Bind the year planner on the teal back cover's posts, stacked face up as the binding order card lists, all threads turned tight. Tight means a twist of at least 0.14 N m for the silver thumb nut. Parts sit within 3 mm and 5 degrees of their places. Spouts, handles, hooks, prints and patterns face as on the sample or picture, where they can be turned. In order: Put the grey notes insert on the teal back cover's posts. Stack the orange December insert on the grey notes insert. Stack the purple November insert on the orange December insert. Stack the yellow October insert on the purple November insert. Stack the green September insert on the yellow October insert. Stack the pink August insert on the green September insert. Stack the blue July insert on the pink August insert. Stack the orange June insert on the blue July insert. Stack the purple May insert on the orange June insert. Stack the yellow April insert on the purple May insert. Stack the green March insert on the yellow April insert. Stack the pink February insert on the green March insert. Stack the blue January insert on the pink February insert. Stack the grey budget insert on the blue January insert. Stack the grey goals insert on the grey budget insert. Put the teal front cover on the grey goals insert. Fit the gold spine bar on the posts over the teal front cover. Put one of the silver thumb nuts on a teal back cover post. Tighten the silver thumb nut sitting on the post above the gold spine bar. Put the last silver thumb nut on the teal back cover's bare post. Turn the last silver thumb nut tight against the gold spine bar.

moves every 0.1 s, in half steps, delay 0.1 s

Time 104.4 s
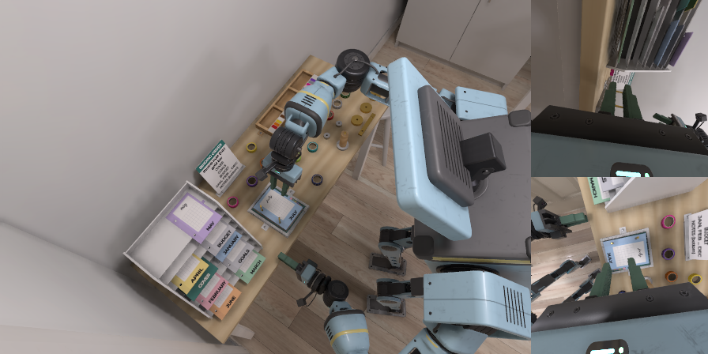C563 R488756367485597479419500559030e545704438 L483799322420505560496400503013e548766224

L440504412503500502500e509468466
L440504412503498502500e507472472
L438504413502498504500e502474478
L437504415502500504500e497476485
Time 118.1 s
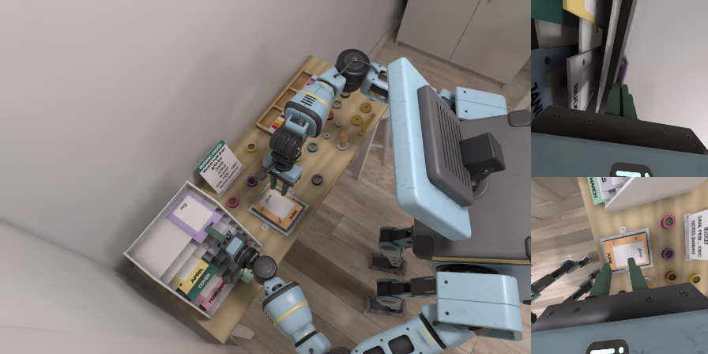C563 R488756367485597479419500559030e545704438 L432754335419500559500400500002e523748242

L539498470500500500504
L559496457
L573494446
L580496441e549486424
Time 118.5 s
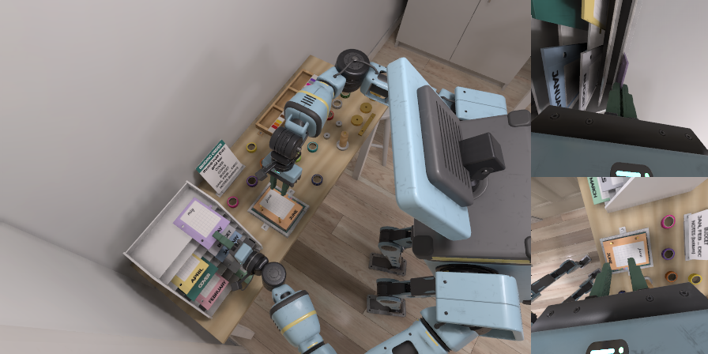C563 R488756367485597479419500559030e545704438 L440754329419500559499400500002e527747233

L583496440e554484425
L582496445e556486432
L577498464e546492447
L573498488500500503500e532496469
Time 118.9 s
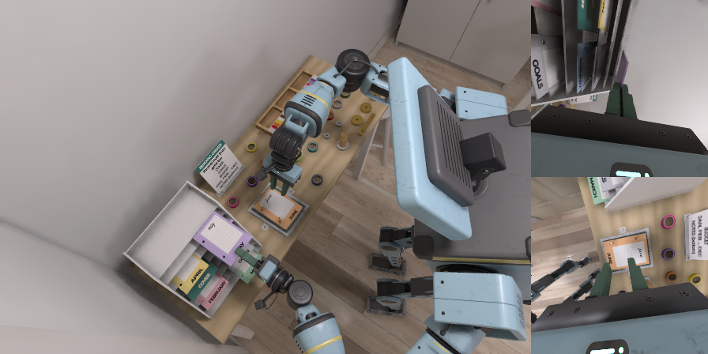C563 R488756367485597479419501559030e545704438 L458753317419501559499400500002e538744217

L571504526
L569506554
L566514572
L563518575
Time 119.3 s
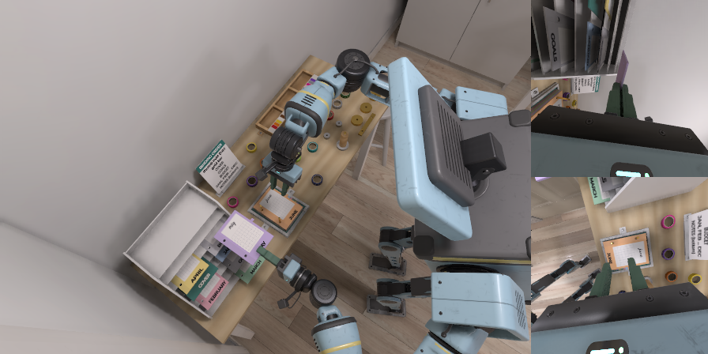C563 R488756367485597479419500559030e545704438 L473754320419500559500400500002e541746216

L558530576
L550542575
L543554575501500498500e487560571
L534564573e494558572
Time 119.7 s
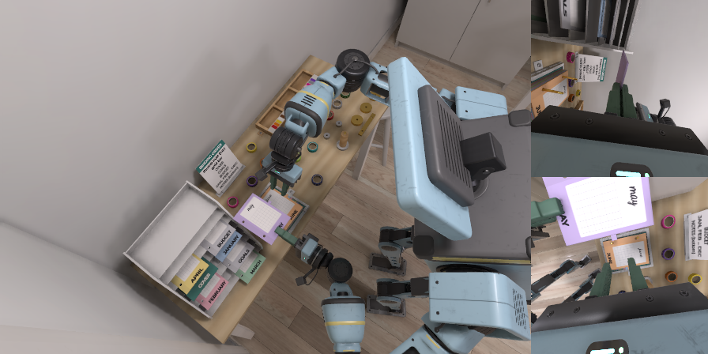C563 R488756367485597479419500559030e545704438 L486760337419500559500400500002e537757228

L527570569e504558569
L522574563e509554566
L518572558e511548560
L516562551e514538554
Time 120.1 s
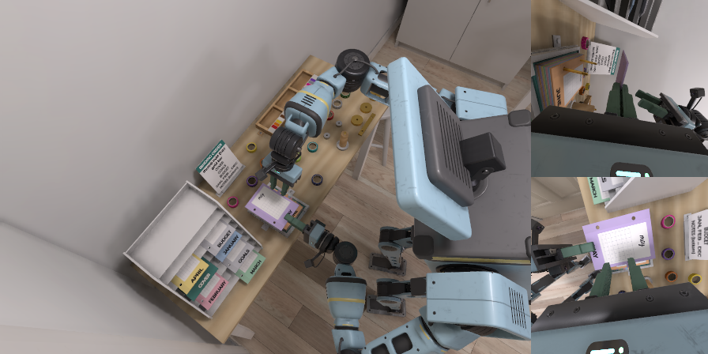C563 R488756367485597479419500559030e545704438 L492775352419500559500400500002e537770243

L513544538500500500500e511526541
L507528523
L503518510
L500510503
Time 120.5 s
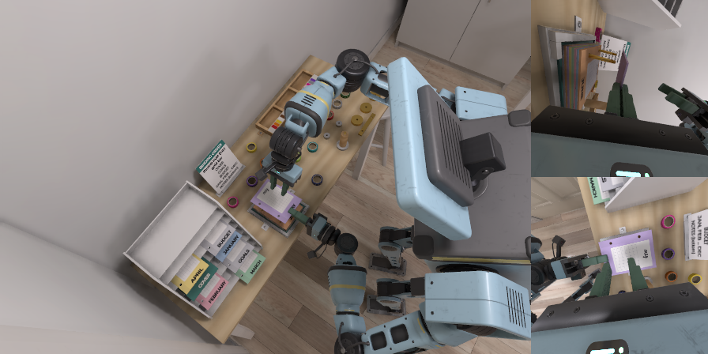C563 R488756367485597479419500559030e545704438 L495785360419500559500400500002e539776252

L500506500
hold
hold
hold
